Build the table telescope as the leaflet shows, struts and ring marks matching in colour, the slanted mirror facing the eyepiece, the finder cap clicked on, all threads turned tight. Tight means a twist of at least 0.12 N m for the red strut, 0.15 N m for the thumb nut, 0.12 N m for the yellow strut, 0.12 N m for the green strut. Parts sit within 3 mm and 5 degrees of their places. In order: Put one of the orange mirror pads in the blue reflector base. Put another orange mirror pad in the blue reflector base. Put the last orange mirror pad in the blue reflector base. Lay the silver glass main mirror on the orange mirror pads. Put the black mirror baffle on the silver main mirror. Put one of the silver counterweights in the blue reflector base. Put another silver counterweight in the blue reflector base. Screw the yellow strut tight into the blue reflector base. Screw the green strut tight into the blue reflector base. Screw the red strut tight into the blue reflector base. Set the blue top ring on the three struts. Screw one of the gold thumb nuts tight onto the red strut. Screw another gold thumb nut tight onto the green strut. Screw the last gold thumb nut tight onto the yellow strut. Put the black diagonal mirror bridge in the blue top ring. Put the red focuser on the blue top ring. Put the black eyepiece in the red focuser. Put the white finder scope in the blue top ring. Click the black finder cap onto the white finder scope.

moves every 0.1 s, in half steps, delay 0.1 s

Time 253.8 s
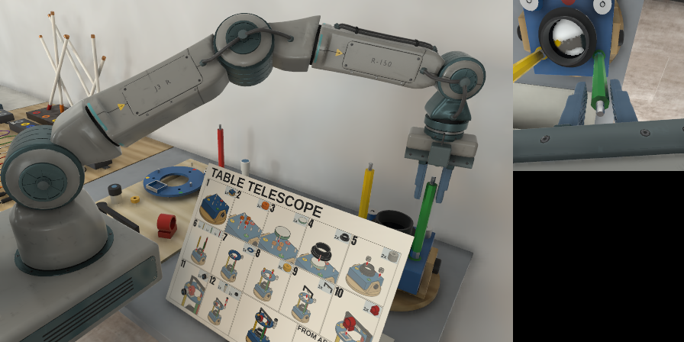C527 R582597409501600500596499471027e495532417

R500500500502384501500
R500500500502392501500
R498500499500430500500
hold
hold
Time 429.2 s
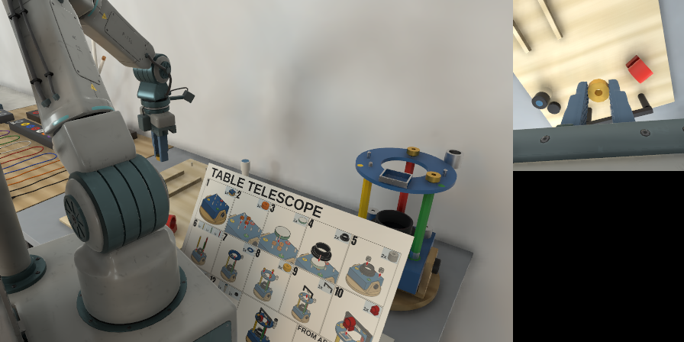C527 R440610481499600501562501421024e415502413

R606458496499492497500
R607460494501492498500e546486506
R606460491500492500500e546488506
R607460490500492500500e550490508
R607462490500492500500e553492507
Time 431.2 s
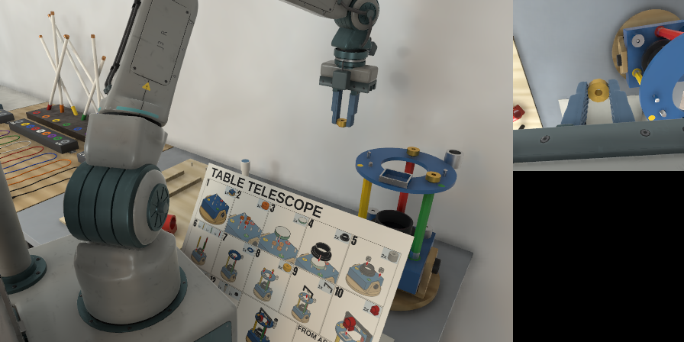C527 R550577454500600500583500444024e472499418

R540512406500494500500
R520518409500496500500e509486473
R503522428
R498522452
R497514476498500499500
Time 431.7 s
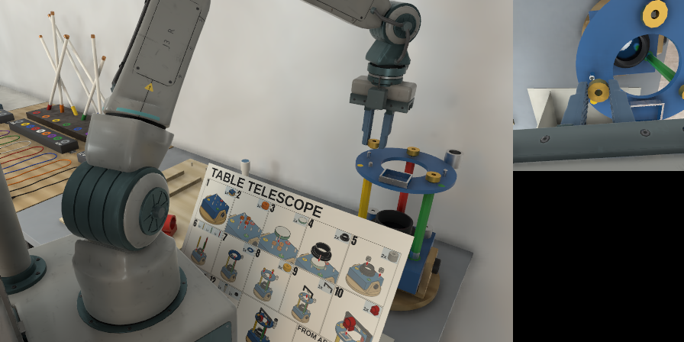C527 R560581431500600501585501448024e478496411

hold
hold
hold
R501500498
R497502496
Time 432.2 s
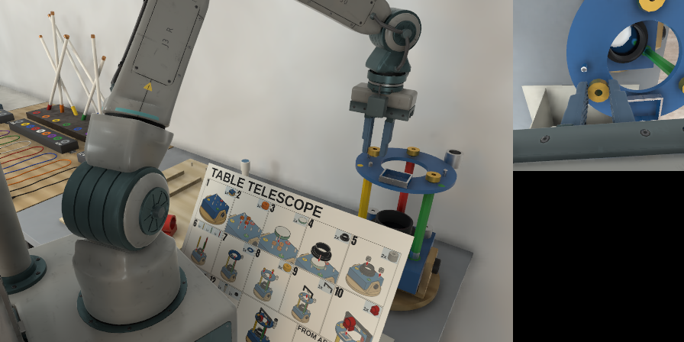C527 R559582428500600500585500448024e478495410

R496502494
R495502493
R496502494
R496504494
R495504493
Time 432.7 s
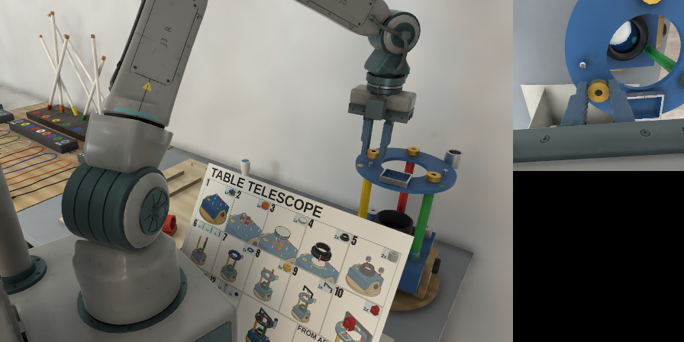C527 R559583426500600500585500448024e478495410

R495506493
R496506495
R499508497
R500510500
R500510500
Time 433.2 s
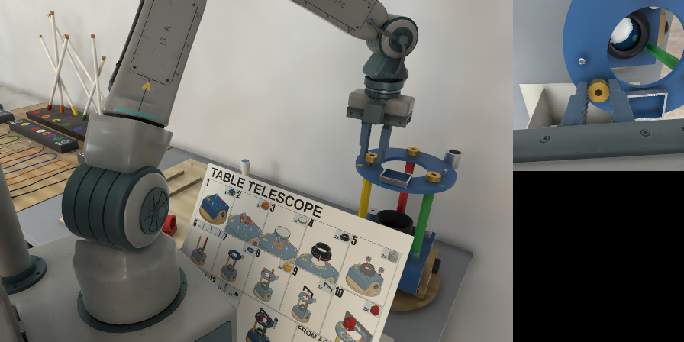C527 R558585425500600500585500448024e477494409

R500508500
R500506500
R500500500
hold
hold
hold
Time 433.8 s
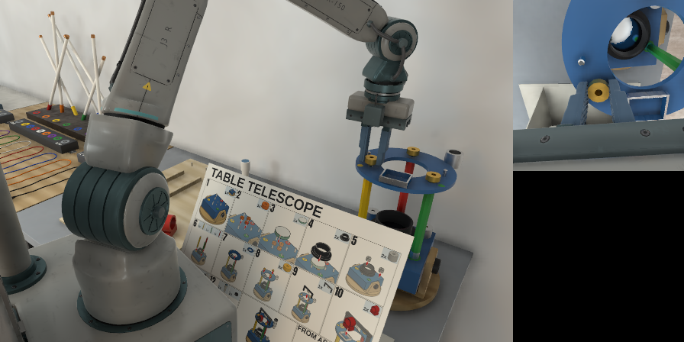C527 R558586425500600500585500448024e478494409

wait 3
R500500500500508500500
R500500500500548500500
R500500500499590497500
R500500500499612497500e483522541
R500500500498618499500
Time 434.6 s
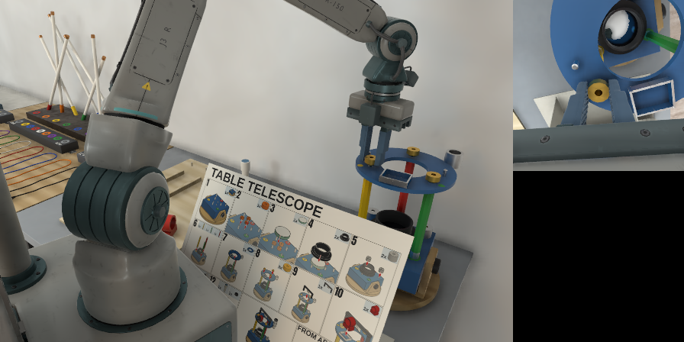C527 R558586425500600500564500423024e477496412

R500500500498618499500
R500500500499618497500e485530546
R500500500499618497500
R500500500498618499500
R500500500498618499500e491542547
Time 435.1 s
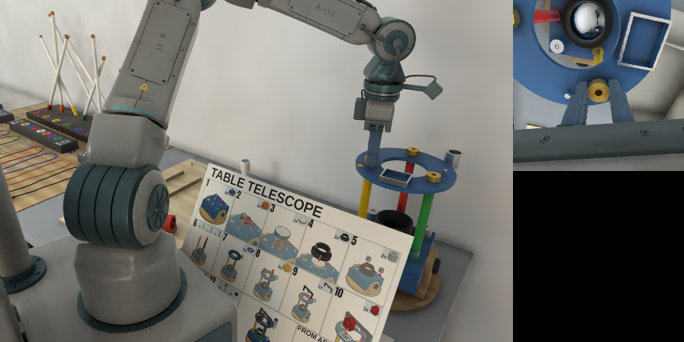C527 R558586425501600499463500407024e473503423

R500500500498618499500
R499500502498618499500e494548546
R499500502500618500500
R499500502500618500500
R501500503498618499500e501548537
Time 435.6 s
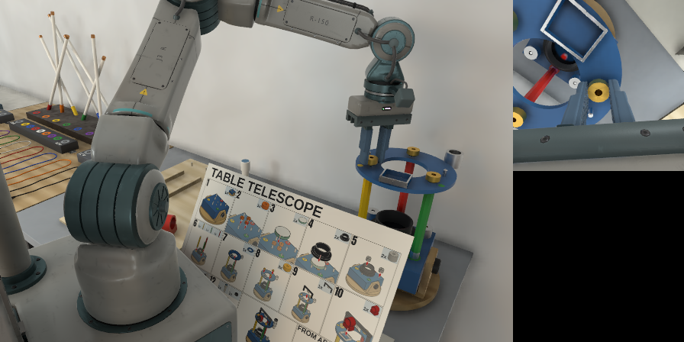C527 R557586425499600499401499488024e471514435

R501500503498618499500
R501500503500618500500e504550531
R500502500501618498500
R502500501501618498500
R502500501500618500500e509544522
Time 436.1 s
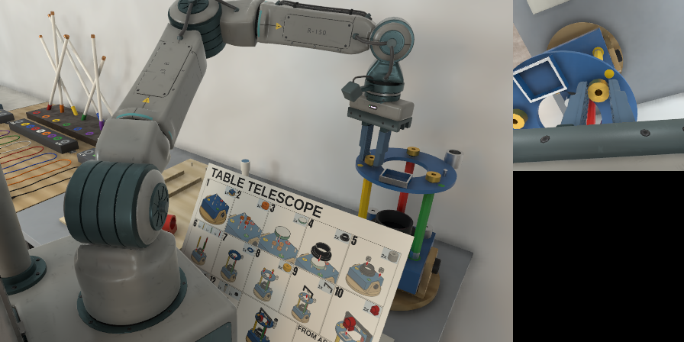C527 R557586425499600500442500582024e472526443

R502500501500610500500
R502500501498570499500
R502500501500528500500
hold
hold
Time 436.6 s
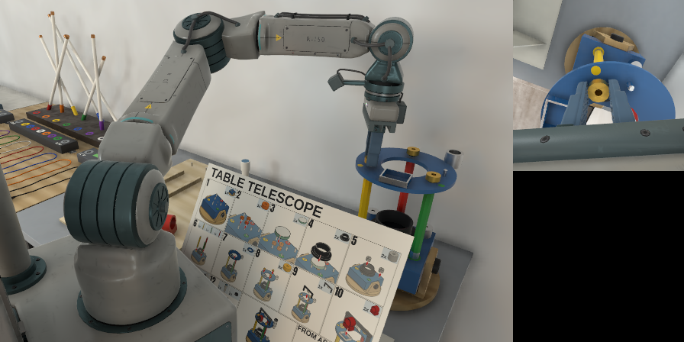C527 R557586425499600500513500599024e473534447

R500500500500500500500
hold
hold
hold
R500500500500500500500
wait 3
R500500500500490500511
R500500500500448500500
R502500501501404498500e495466484
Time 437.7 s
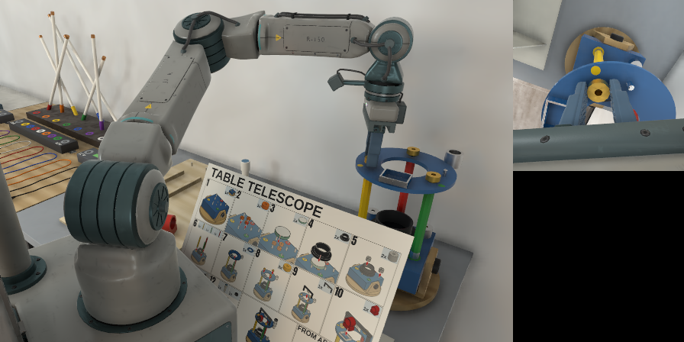C527 R557586425499600500512500599035e473534447

R503498499503382499500
R501500498503378499500e495456475
R500500500501376498500
R500500500501376498500
R500500500500376500500e499454468
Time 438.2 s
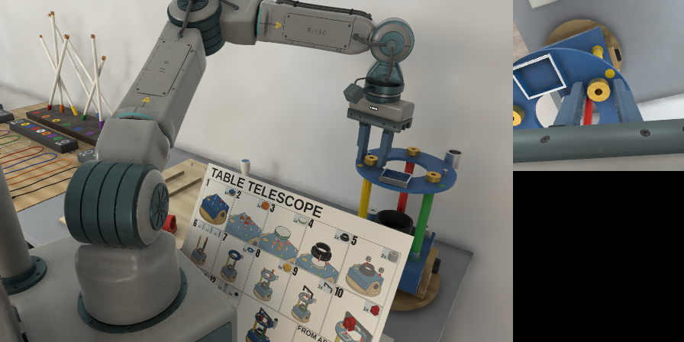C527 R558587425499600501423499563035e472523441

R501500498500376500500
R500500500500376500500e502456465
R500498500500378500500
R500500500500378500500
R500500500502376501500e507460456
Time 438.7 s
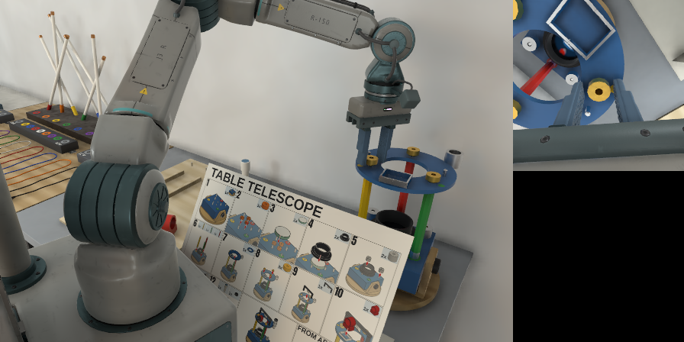C527 R558586425500600500409500458035e472511432

R499498497502376501500
R500500500500378500500
R500500500500378500500e511468456
R500500500500376500500
R501498498500376500500
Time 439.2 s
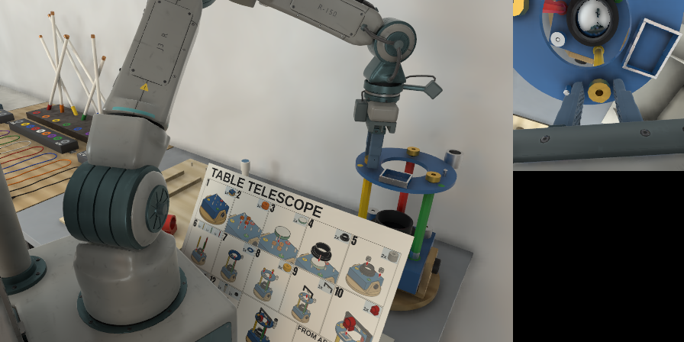C527 R558586425500600500499500400035e474500419

R501498498500378500500e514476460
R500500500500378500500
R499502502500376500500
R500500500500376500500e513484466
R501498498500378500500
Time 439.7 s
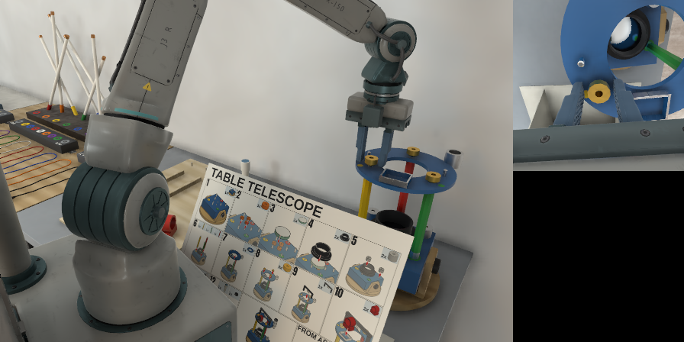C527 R558586425501600500590499456035e478494408

R500500500499378502500
R500500500499376502500
R500500500502376501500e511492474
R500500500502376501500
R500500500500376500500
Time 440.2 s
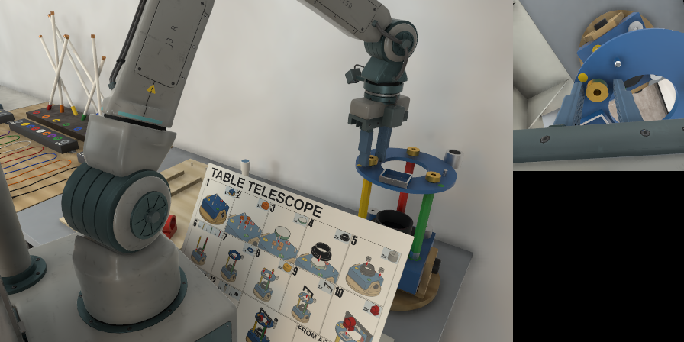C527 R558586425501600500579500562035e482491400

R501498498500386500500
R500500500500428500500
R499500502500472500500
R499500502
hold
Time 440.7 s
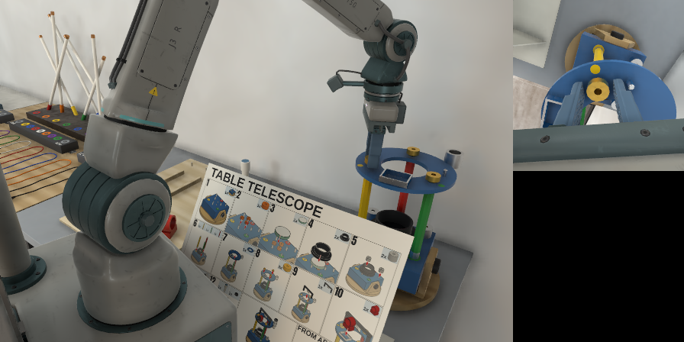C527 R558586425501600500513500599035e484490395

R501500498502510501481
R500500500501550498500e491502513
R499500502501594498500
R501500503499618497500
R502500501500624500500
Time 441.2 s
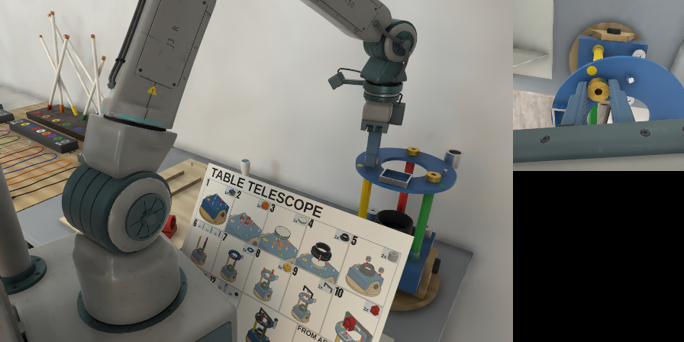C527 R558586425501600500546499589024e483490397

R502500501501624498500e485510533
R502500501499624497500
R502500501498624499500
R502500501501624498500
R502500501499624497500e484518539
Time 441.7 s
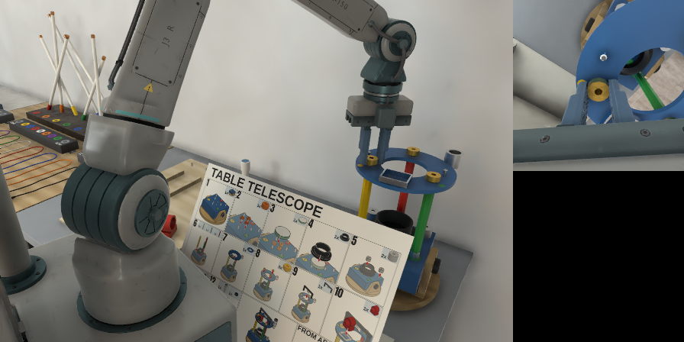C527 R558586425501600499600499497024e479493405

R502500501498624499500
R502500501498624499500e485524546
R502500501499624497500
R502500501498624499500
R502500501498624499500e489532548
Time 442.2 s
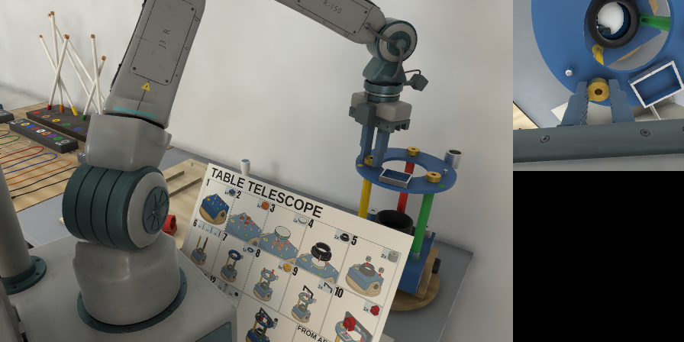C527 R557586425499600499541499409024e476498415

R502500501498622499500
R502500501498622499500e488540550
R503500499498624499500
R503500499497624501500
R501500498497624501500e494544546
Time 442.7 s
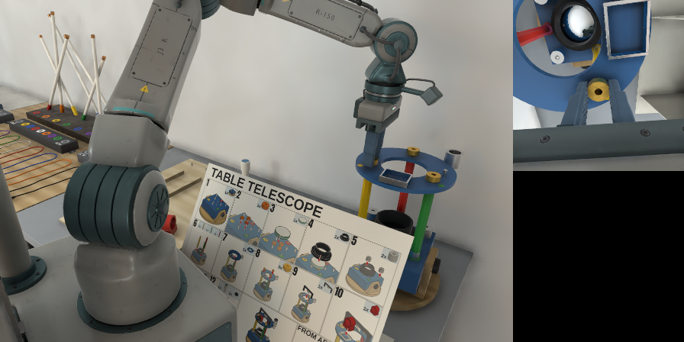C527 R557587425498600500436499423024e473507427

R500500500497624501500
R500500500497624501500
R500500500498624499500e498550539
R500500500498624499500
R500500500497624501500
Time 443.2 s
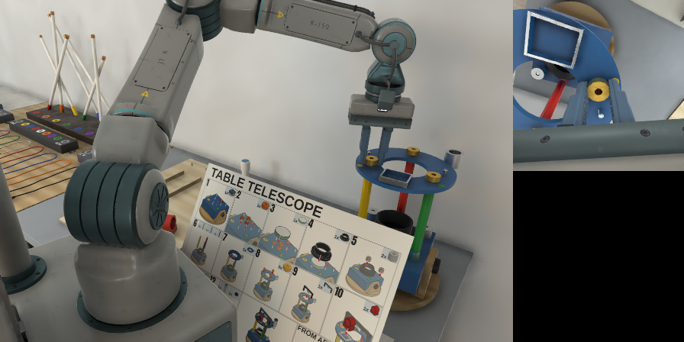C527 R557587425499600501403498525024e472518438

R500500500499622502500e504550531
R500500500500622500500
R500500500498624499500
R500500500500616500500e505544521
R502500501500574500500
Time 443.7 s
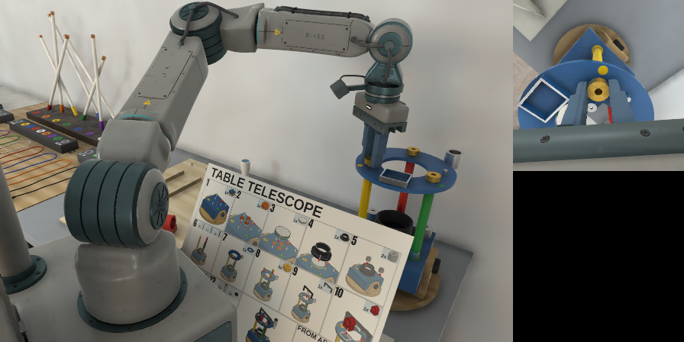C527 R558587425500600501480499598024e472530445

R502500501500528500500
R500500500500504500500
hold
R500500500500492500511
R500500500500450500500
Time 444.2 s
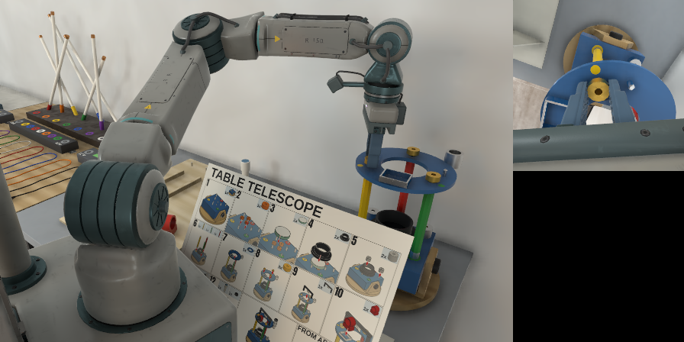C527 R558587425500600501513499599024e473534447

R500500500498404499500e495466484
R500498500498380499500
R500500500500376500500e497456476
R500500500500376500500
R501500498500378500500e497456471
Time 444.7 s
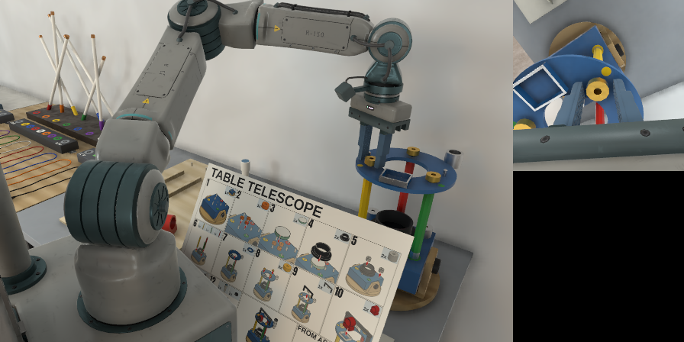C527 R557587425500600501438499579035e472526443

R500498500500378500500
R500498500500376500500e500454466
R500498500500376500500
R498500499500376500500
R498500499500378500500e505458460
